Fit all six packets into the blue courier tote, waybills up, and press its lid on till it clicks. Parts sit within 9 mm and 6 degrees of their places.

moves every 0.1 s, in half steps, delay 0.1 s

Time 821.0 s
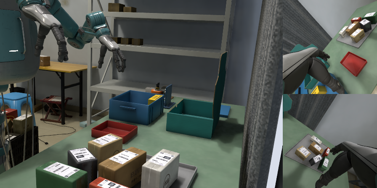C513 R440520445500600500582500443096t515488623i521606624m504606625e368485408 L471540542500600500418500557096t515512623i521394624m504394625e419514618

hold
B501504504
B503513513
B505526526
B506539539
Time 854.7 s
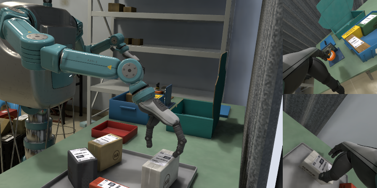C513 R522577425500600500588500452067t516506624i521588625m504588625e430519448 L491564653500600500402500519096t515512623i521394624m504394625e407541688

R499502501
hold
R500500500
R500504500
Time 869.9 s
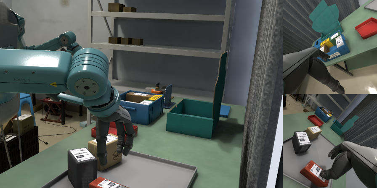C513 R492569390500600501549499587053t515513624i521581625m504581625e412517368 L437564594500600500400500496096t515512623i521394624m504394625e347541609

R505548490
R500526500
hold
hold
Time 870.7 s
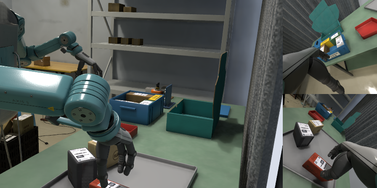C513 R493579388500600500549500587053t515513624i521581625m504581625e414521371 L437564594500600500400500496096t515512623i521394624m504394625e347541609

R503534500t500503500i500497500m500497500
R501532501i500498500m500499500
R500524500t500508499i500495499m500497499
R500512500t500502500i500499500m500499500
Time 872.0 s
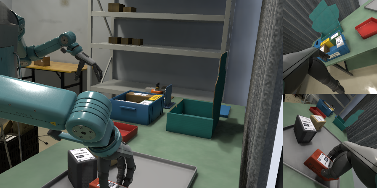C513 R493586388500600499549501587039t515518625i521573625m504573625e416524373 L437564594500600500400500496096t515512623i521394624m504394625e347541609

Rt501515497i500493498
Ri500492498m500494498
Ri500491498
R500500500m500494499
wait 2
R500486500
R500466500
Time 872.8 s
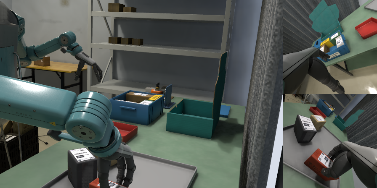C513 R493586388500600499549501587037t515520624i521572625m504573625e416524373 L437564594500600500400500496096t515512623i521394624m504394625e347541609

R500432500
R500404500
R500390500
R500394500
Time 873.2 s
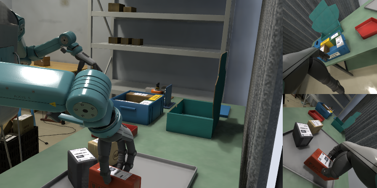C513 R493574388500600499549501587037t515520624i521572625m504573626e414519370 L437564594500600500400500496096t515512623i521394624m504394625e347541609

R500420500
R500450500e503476497
R500478500e501484499
R500492500
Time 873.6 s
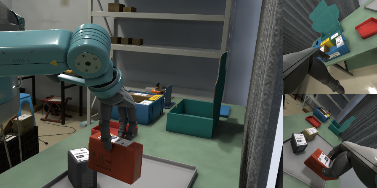C513 R493557388500600499549501587037t515520624i521572625m504573626e414513368 L437564594500600500400500496096t515512623i521394624m504394625e347541609

hold
hold
B500502499
B502509497
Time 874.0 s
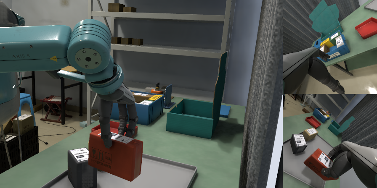C513 R493556388500600499549501587037t515520624i521572625m504573626e414512368 L437564594500600500400500496096t515512623i521394624m504394625e347541609

B504519494
B505529490
B507538486
B508545484
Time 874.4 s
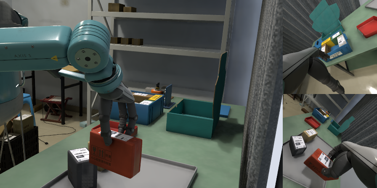C513 R493556392500600499551500586037t515520624i521572625m504573626e413512374 L440564599500600500400500498096t515512623i521394624m504394625e350541616

B510552482
B511558479
B512562477
B513565477
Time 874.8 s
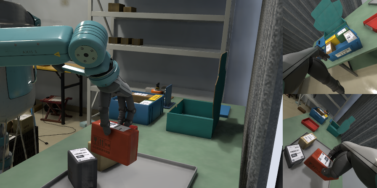C513 R491556407500600499556500583037t515520624i521572625m504573626e410512393 L449564617500600500400500504096t515512623i521394624m504394625e361541638

B513566477
B513566476
B513565476
B512563477
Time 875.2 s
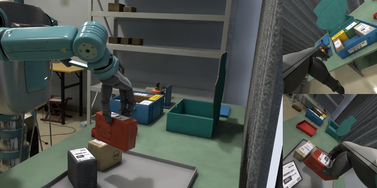C513 R490556426500600499562501579037t515520624i521572625m504573626e408512418 L464564638500600500401500511096t515512623i521394624m504394625e377541666

B511558479
B510553481
B509546484
B507538487
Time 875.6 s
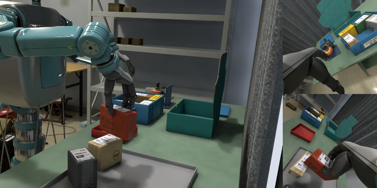C513 R490556444500600499567501575037t515520624i521572625m504573626e408512441 L477564657500600500402500517096t515512623i521394624m504394625e393541690

B506529489
B504520492
B502511496
hold
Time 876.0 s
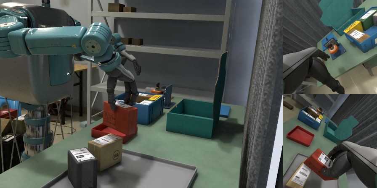C513 R490556453500600499569501572037t515520624i521572625m504573626e408512453 L486564666500600500402500521096t515512623i521394624m504394625e402541702

hold
hold
hold
hold
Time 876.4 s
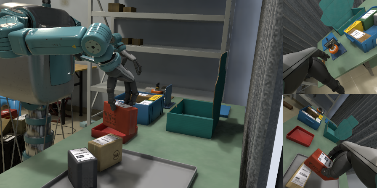C513 R490556453500600499569501572037t515520624i521572625m504573626e408512453 L486564666500600500402500521096t515512623i521394624m504394625e402541703

hold
hold
R499500517500504500500
R500498538499510501500
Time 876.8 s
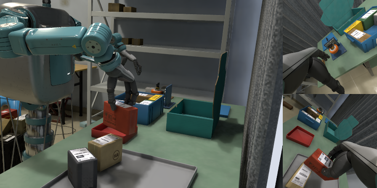C513 R490556453500600499569501572037t515520624i521572625m504573626e408512453 L486564667500600500402500521096t515512623i521394624m504394625e402541703

R499498571496518504500
R501500602496524504500
R501500623496528504500
R501498632496532504500
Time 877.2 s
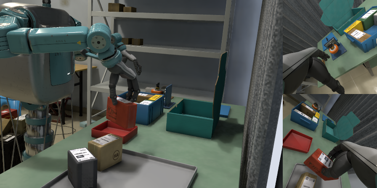C513 R490556470497600496579504562037t515520624i521572625m504573626e404512452 L486564667500600500402500521096t515512623i521394624m504394625e402541703

R499498636497534506500
R499500636497534506500e544500519
R502500636498534507500e561502528
R502498636498532507500e580504543
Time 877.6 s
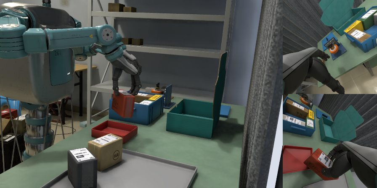C513 R490556498492599493591510541037t515520624i521572625m504573626e408512454 L486564667500600500402500521096t515512623i521394624m504394625e402541703

R501500635497532508500
R502498633497534508500
R502500633498534507500
R502500633498534507500
